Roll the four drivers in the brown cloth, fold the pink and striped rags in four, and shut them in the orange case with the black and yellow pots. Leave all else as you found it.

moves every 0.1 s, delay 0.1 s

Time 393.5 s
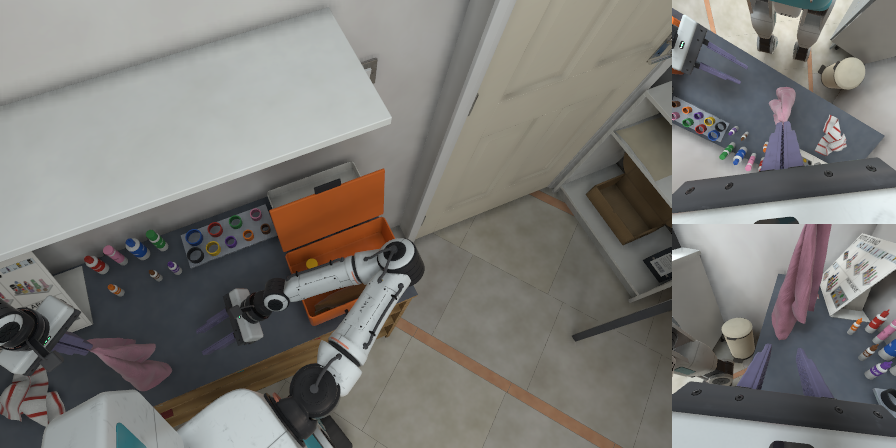C567 R414791288423556468462500592046e534725321 L371736277500600500449500414002e340689212

R490500494499500502500 L499500502500517500500e503491497
R490500494500500502500 L500499502500518500500
R490499494500500502500 L500499501500518500500
R489499494499500502500 L499499502500518500500
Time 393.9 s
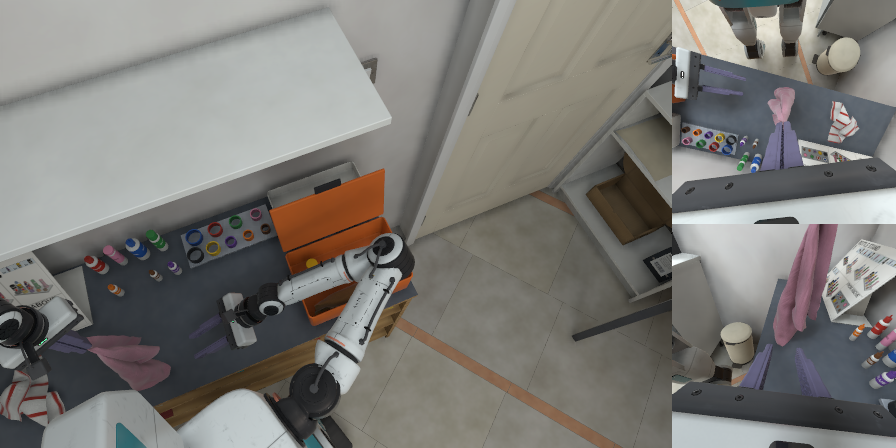C567 R410791285422553467462500592042e529725324 L371735278500600500428500430002e340687212

R490499495499500502500 L499499502500517500500
R492500496499500502500 L500500502500513500500e500501500
R494499497 L500500501500509500500
L500499500500505500500
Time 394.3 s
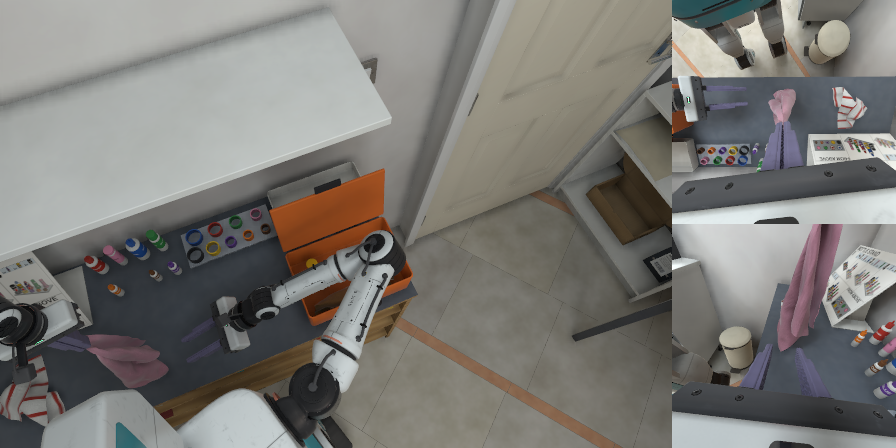C567 R405791283420551467461500592042e525727326 L370735278500600500414500450002e340689213

hold
R500500499
hold
hold
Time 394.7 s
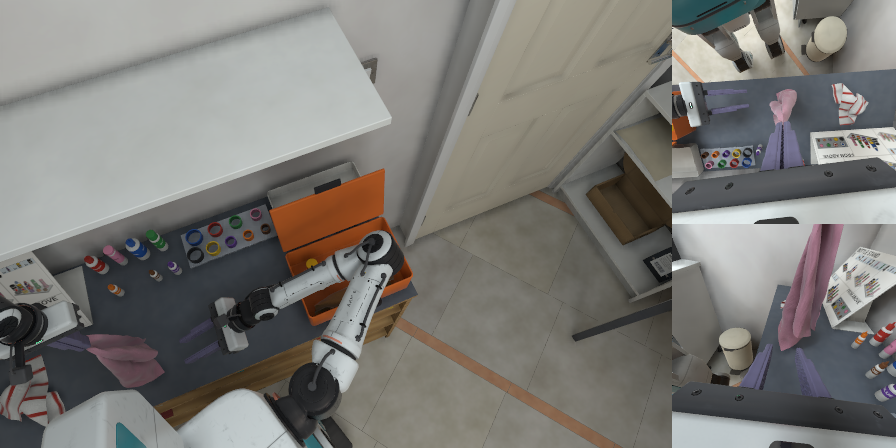C567 R405790283420550467461500592042e525728326 L370735278500600500411500454002e340688213

hold
hold
hold
hold
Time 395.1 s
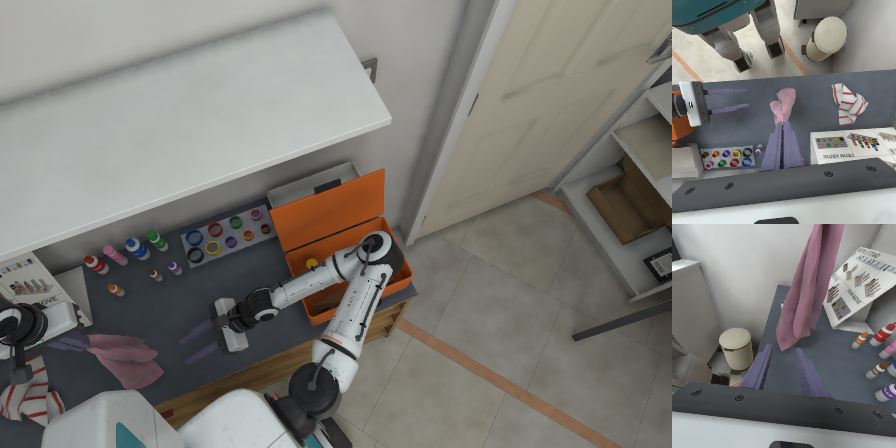C567 R405790282420550466461500592042e525728326 L370735278500600500411500454002e340689213

hold
hold
hold
hold
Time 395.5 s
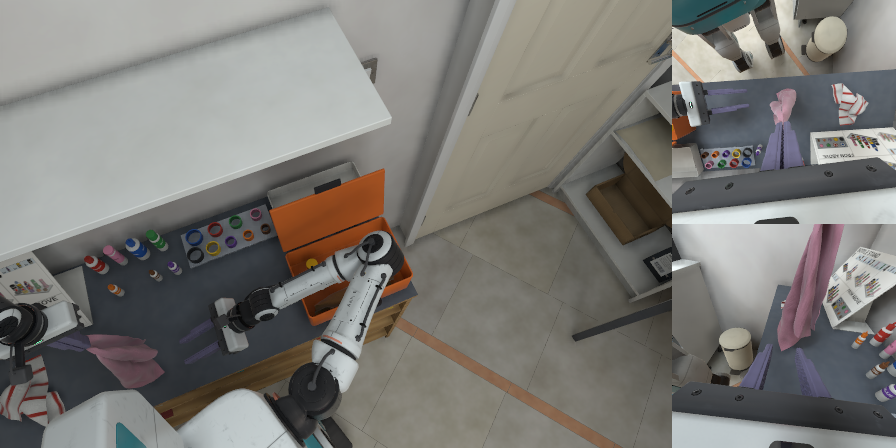C567 R405790282420550466461500592042e525728326 L370735278500600500411500453002e340688213

hold
hold
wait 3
R497499505500499500495
R494498512501497499500
